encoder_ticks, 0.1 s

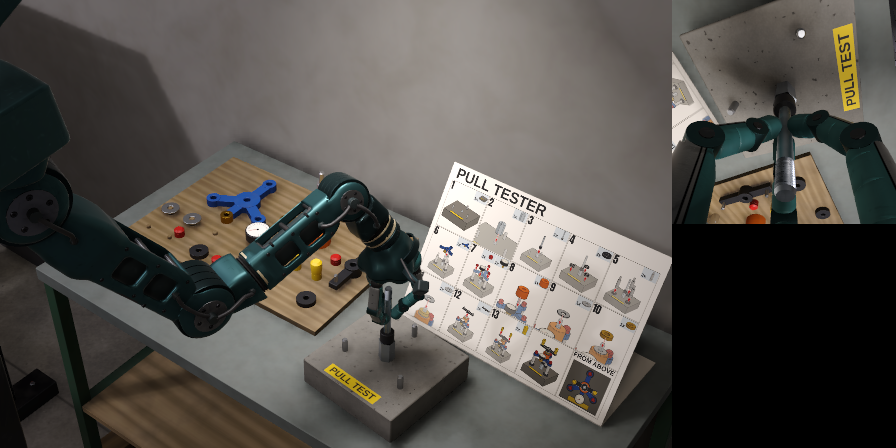R joints 27 31 83 -22 -80 -149, 525 -268 160, 0 -1 -100, -49 87 0, 6, tips 0 -11 150, 11 6 150, -9 5 150. Torso joints 832. Base. Camera -563 -813 1271, 68 40 -61, 50 -87 -1
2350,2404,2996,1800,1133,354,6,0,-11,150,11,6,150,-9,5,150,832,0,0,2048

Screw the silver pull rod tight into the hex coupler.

2357,2399,3005,1824,1142,317,27,0,14,132,-23,-12,120,23,-13,119,832,0,0,2048
